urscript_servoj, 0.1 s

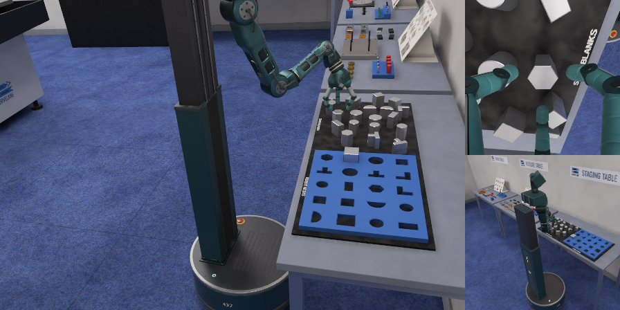R joints -50 17 98 -37 -96 -122, 397 269 914, 0 0 -100, -95 32 0, 69, tips 0 -43 152, 37 21 152, -37 22 153. Torso joints 750. Base. Camera 579 -1426 1708, -32 79 -51, 94 32 -10
servoj([-0.8647, 0.2935, 1.7061, -0.6482, -1.6774, -2.1274])
rq_move(136)
set_thumb([0.000, -0.043, 0.152])
set_index([0.037, 0.021, 0.152])
set_middle([-0.037, 0.022, 0.153])
set_torso([0.750])
set_base([0.000, 0.000, 0.0000])

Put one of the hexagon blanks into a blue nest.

servoj([-0.8626, 0.2907, 1.7011, -0.6446, -1.6690, -2.1229])
rq_move(138)
set_thumb([0.000, -0.041, 0.152])
set_index([0.035, 0.020, 0.152])
set_middle([-0.035, 0.020, 0.153])
set_base([0.000, 0.000, 0.0006])
